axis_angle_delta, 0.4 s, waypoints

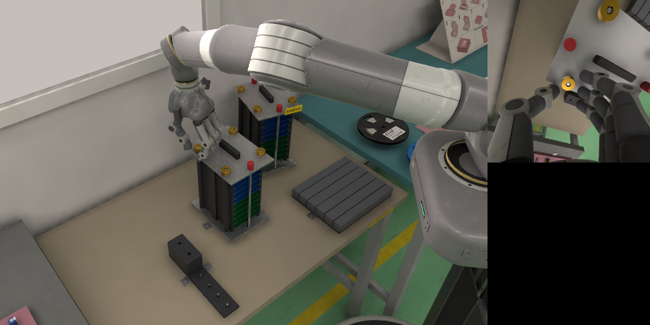R 661 -249 1029, -7 3 -100, -95 32 8, 31, tips 0 -28 176, 30 26 178, 0 26 178, -30 26 179. Base. Camera 419 706 1826, 9 -75 -66, -99 -13 1

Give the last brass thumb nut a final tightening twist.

position: -0.8 0.3 3.9; gripper: 5.0; thumb: 0.0 -0.9 0.0; index: 0.0 0.9 0.0; middle: 0.0 1.0 0.0; ring: 0.0 1.0 0.0
base: 0.0 0.0 0.0
